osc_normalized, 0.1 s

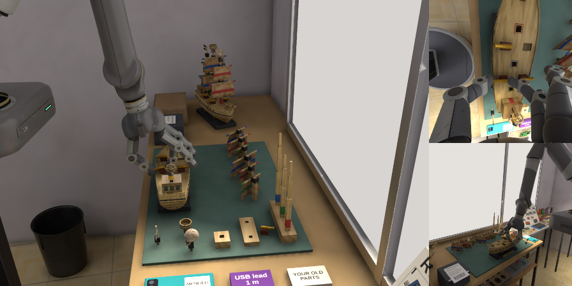R 398 182 118, 21 5 -98, 97 11 21, 29, tips 0 -27 176, 30 97 176, 0 25 177, -30 95 176. Base. Camera 598 -830 668, -4 90 -43, 100 3 -3

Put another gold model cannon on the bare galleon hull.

[0.000, 0.000, 0.000, 0.000, 0.000, 0.000, 0.65, 0.000, -0.025, 0.006, 0.000, 0.000, 0.000, 0.000, 0.032, 0.007, 0.000, 0.000, 0.000, 0.000, 0.000, 0.000]
